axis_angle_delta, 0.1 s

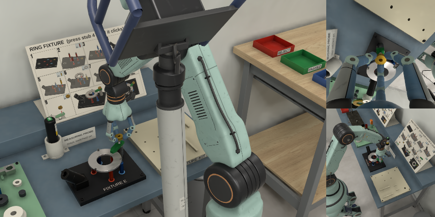R 453 89 97, 0 -2 -100, -100 5 0, 23, tips 0 -19 147, 16 9 147, -17 10 146. Base. Camera -555 562 978, 69 -45 -57, -53 -85 2

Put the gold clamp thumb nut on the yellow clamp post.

position: 0.0 0.0 -0.4; gripper: 0.7; thumb: 0.0 0.9 -0.4; index: -1.2 -0.8 -0.6; middle: 1.1 -0.6 -0.5
base: 0.0 0.0 0.0
